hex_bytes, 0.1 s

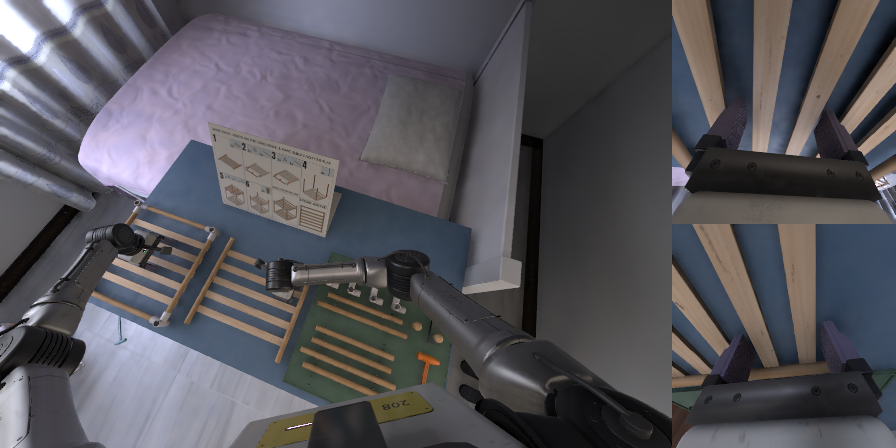R -146 771 84, 0 100 -1, 33 1 94, 84. L -617 762 188, 0 100 0, -34 0 -94, 84. Base. Camera 784, 0 93 36, 100 0 0

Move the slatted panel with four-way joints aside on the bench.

8017FF7438008008001A580B7FB74C8008008001A5800800800
